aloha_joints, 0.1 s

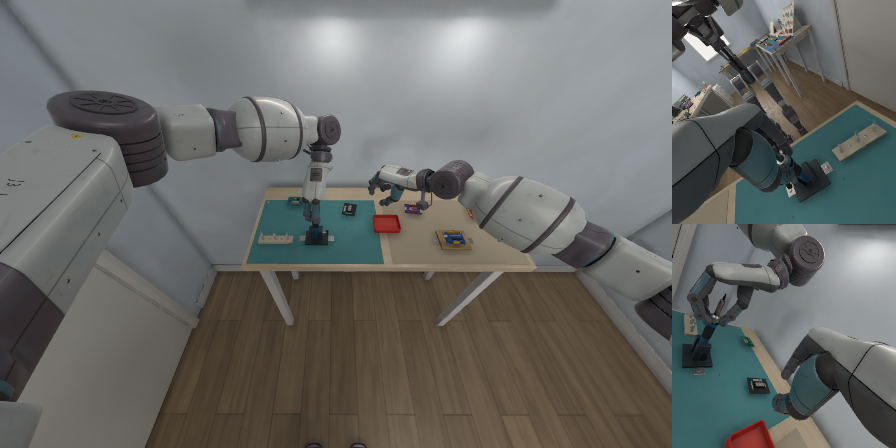R joints 72 53 -60 102 70 -32 -4, 774 -145 927, 27 27 -93, 65 66 38, 16, tips 21 32 153, 23 83 154, 9 54 93. L joints 111 19 -108 70 122 -99 -135, 703 70 915, -1 1 -100, 100 -6 -1, 15, tips 21 -39 153, 33 -75 154, 9 -75 155. Torso joints 483. Base. Head 0 49. Camera 193 0 1444, 66 0 -75, 0 -100 0
[1.944, 0.340, -1.889, 1.226, 2.123, -1.731, -2.359, 0.12, 0.021, -0.039, 0.153, 0.033, -0.075, 0.154, 0.009, -0.075, 0.155, 1.259, 0.920, -1.053, 1.784, 1.221, -0.553, -0.075, 0.13, 0.021, 0.032, 0.153, 0.023, 0.083, 0.154, 0.009, 0.054, 0.093, 0.483, 0.000, 0.000, 0.000, -0.001, 0.850]

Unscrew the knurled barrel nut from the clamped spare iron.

[1.932, 0.437, -1.855, 1.271, 2.243, -1.534, -2.003, 0.00, 0.023, -0.051, 0.150, 0.033, -0.069, 0.153, 0.009, -0.068, 0.153, 1.260, 0.922, -1.051, 1.787, 1.220, -0.554, -0.073, 0.14, 0.021, 0.032, 0.153, 0.022, 0.083, 0.154, 0.009, 0.054, 0.093, 0.482, 0.000, 0.000, 0.000, -0.002, 0.850]
